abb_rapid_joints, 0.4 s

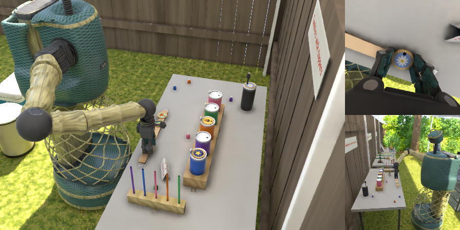R joints 105 63 58 127 84 71 -128, 566 -278 29, 0 0 -100, 20 -98 0, 51. Torso joints 560. Base. Camera 1066 -1313 1147, -27 73 -63, 94 34 -1
MoveAbsJ [104.8,62.6,58.4,127.5,83.9,71.2,-127.6], vmax, fine, tool0;
g_MoveTo 50.9;
Set_torso [560.4];
Set_base [0.0,0.0,0.0];

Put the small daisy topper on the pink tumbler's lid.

MoveAbsJ [107.2,61.7,59.6,127.5,87.0,72.9,-127.5], vmax, fine, tool0;
g_MoveTo 45.0;
